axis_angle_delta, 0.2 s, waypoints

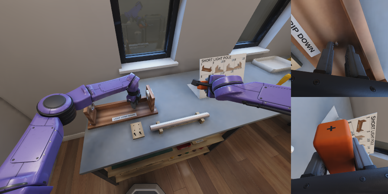R 559 -323 266, 79 -26 -55, 57 0 82, 46. L 609 74 49, 4 0 -100, 92 -38 4, 26. Base. Head 0 45. Camera 132 0 605, 71 0 -71, 0 -100 0

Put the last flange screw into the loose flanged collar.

right position: -0.1 -0.1 0.1; rotation: -0.95 -0.32 0.07 0.1; gripper: 3.6
left position: 0.6 0.7 0.0; rotation: 0.02 0.04 -1.00 36.5; gripper: 2.6
base: 0.0 0.0 0.0
